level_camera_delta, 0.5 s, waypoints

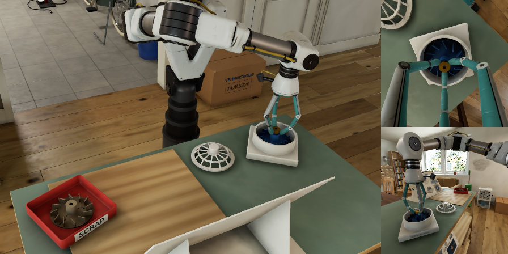R 324 746 1069, 0 100 -1, 83 0 56, 23, tips 0 -18 199, 16 9 199, -16 9 200. Camera 826, 3 58 82, 100 -6 0

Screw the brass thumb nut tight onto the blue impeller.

R500500500500476500513t500493500i506504500m494504500
